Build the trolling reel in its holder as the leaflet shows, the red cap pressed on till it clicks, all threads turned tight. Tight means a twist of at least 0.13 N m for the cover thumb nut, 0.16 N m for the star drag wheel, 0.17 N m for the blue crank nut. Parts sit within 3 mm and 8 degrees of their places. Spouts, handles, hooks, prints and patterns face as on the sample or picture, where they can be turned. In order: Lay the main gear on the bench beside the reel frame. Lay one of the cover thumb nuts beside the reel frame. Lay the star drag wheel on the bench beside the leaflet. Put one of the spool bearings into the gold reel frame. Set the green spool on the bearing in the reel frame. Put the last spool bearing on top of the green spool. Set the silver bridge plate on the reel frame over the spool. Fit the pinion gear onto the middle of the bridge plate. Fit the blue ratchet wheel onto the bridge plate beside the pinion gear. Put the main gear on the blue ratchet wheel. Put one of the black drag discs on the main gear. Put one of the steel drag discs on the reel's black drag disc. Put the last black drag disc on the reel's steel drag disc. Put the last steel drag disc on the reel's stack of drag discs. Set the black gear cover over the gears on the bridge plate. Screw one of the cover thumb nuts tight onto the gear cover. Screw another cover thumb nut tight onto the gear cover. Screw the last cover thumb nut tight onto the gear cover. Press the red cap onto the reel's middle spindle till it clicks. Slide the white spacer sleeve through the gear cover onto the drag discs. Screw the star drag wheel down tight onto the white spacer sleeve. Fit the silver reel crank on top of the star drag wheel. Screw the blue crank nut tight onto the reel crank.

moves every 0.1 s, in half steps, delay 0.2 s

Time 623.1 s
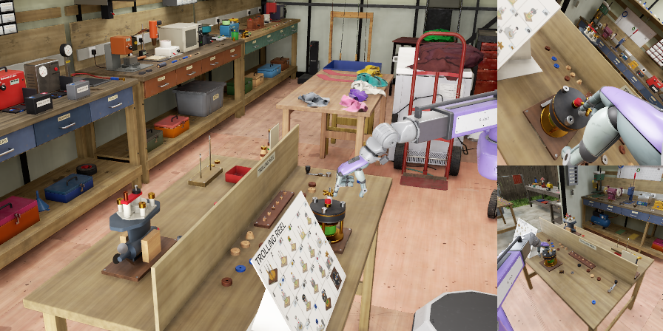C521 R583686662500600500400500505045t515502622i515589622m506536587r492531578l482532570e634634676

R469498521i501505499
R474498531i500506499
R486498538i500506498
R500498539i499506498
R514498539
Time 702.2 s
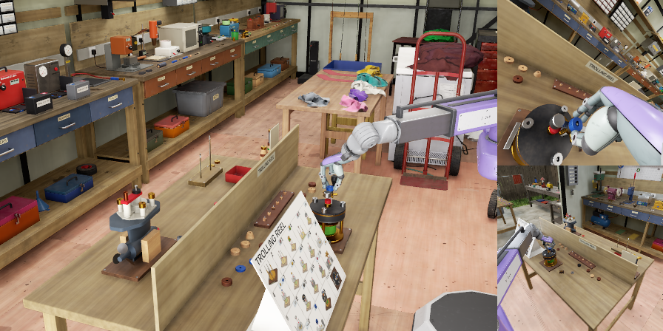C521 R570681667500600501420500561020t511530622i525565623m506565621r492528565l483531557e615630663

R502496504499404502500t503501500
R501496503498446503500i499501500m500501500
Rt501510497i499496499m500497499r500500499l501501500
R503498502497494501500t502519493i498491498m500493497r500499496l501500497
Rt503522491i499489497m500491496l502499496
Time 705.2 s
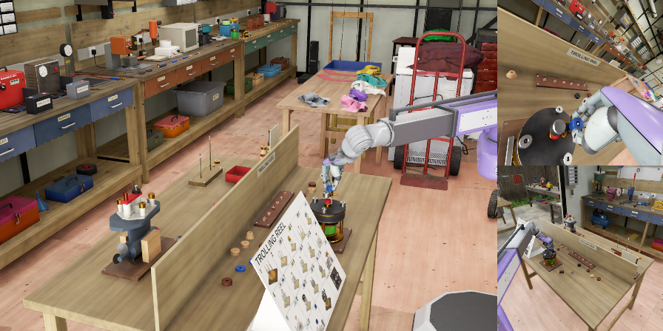C521 R569681667500600500456499590016t511533621i525563622m506565622r492529564l483531556e608630656

R504498505500388500500t500500499i500500499m500502500r500500499
R503498502500380500500t505501501i498504501m500500501r499502513l499502514
R502498504497378501500t504500501m500497501
R501496503497388501500i499505501
R501496503498424503500m500495500
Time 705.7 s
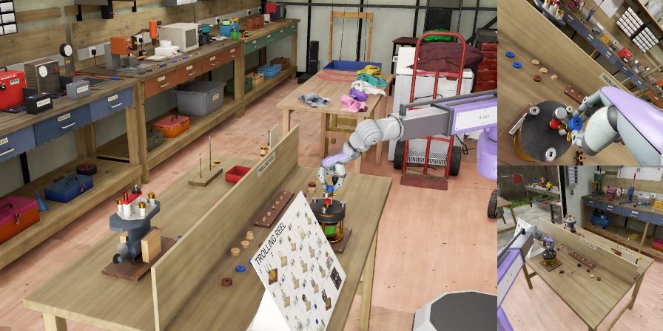C521 R570681667501600501406500534020t513531622i525566623m506566623r492529571l482531563e619630670

R502496501498464503500t502510497i500494499m500496498r500500499l501500501
Rt502520493i499488498m500493496r500499496l501499497
Rm500493496l502499496
R502496501499498502500t502520492i498491498m500491496r500499496
R500496500499500502500t502522491i498490498m500490496r500499496l502500496
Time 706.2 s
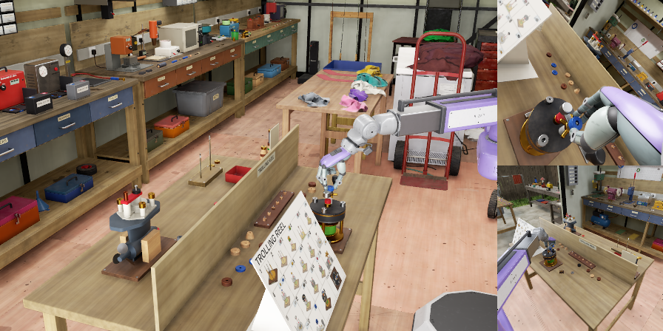C521 R570681668500600500400500490016t515532622i524565623m506563622r491531576l482532568e621630683

R500496500500516500500t502524489i498489497m500488495r500499496l501500496
R501496498500536500500m500489495r500499496
R501496498500548500500r500499496l501499496
R502496501500552500500t504523490r500499496l501500496
R501496503500552500500
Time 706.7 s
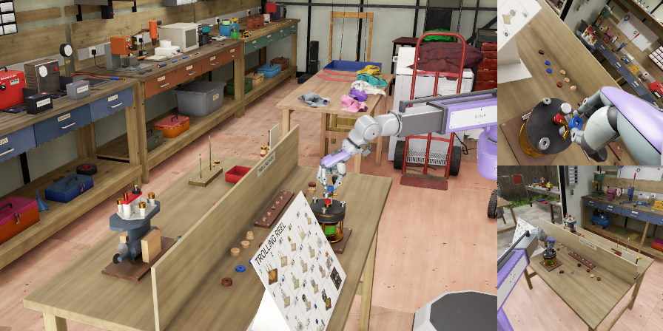C521 R570681667500600500400500505015t513533621i524564623m506563622r492529571l483531562e621630681

R501496503500552500500t508523490m499487494r500499496l500500497
R501496503502552501500
R500496500502552501500t510522490m499489495r500500496
R500496500500552500500
R501496498500550500500t512523490
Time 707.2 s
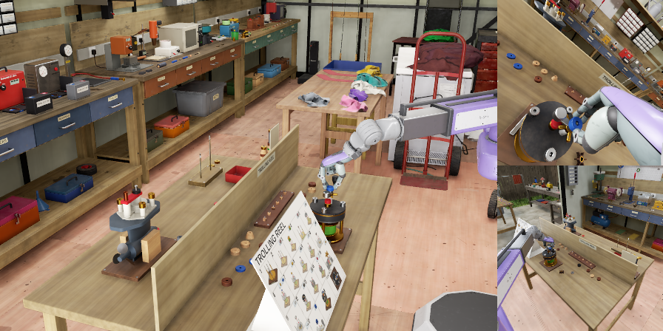C521 R570681668500600500410500543014t509534621i524563622m506563622r492528567l483531557e620630670

R501496498500550500500
R500496500500552500500t514522491i498489497m500492497r500501498
R500496500501552498500t516521491i497489497
R499496497501550498500
R498496496500532500500t517519492m500496499
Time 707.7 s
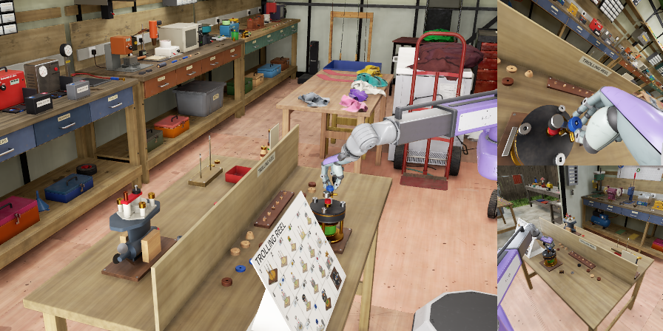C521 R570681668499600500439499580010t507536620i525564622m506559621r492528565l483531556e614630661

R496496495500514500500t518518492r500500498
Rt510515494i499492498m500496498
Rt509514494i499493498m500497498
R495496497t510512495
Rt510510496i499495498m500498499r500501500l500500502
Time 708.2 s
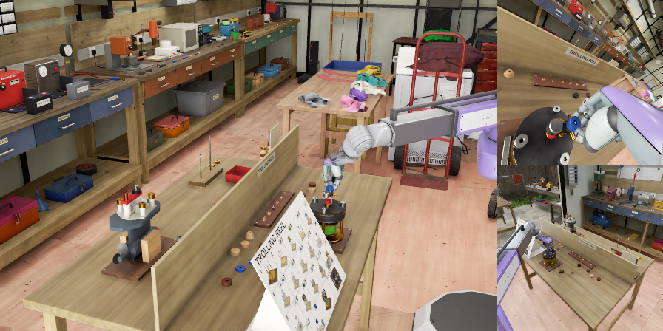C521 R570681668500600501456499590008t506538620i524564622m506558621r492528564l483531556e609631656

Rt509501500i499499500m500504501r500500503l501499505
Rt507491502i500505501m501509502r499502510l500501511
Rt507488502i500506501m501511502r499501508
Rt509488502i500506500m501509501
Rt506493501m500504501r500501503
Rt503497500i500501500m500501500r500501503l500501502
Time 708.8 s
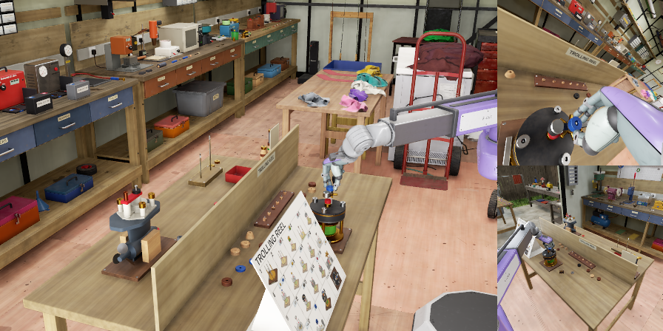C521 R570681667499600501456499590022t511530621i524568623m506567622r492530573l483531565e608630656

Rt501500500r500501503l500501502
Rt499501500l500501502
R502496501l500500503
hold
Rl500500502
hold
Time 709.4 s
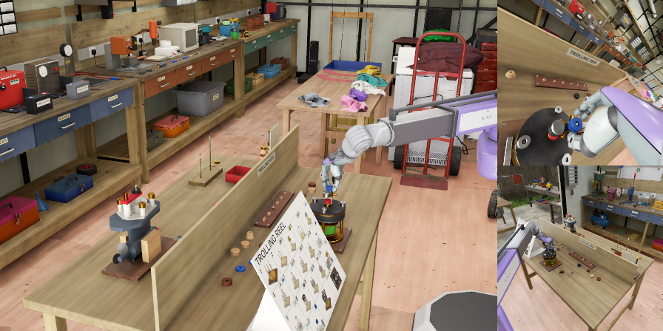C521 R570681667500600501455499589031t515524622i524571623m507570623r492531578l482532569e608630656

hold
R506470501500498500500
R511440502500494500500t500498500i500501500m500502500
R518416506500484500500t500495500i500505500m500505500
R526412511500476500500t500492500i500508500m500508500
R556428519500474500500t500490500i500511500m500510500
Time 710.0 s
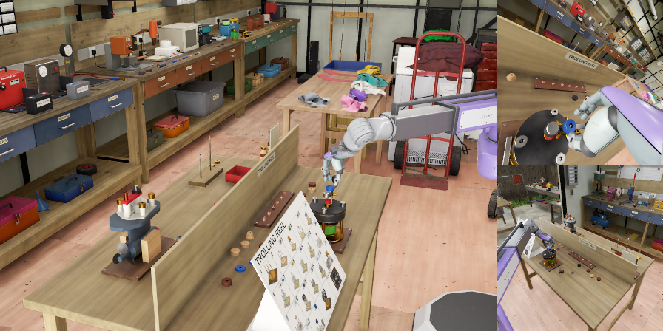C521 R570676667500600501454499589031t515525622i524571623m507571623r492531578l482532570e609626656

R590452525500478500500t500489500i500510500m500510500
R615468529500484500500
R616474532500486500500t500496500
R595482531500490500500
R567490528500492500500
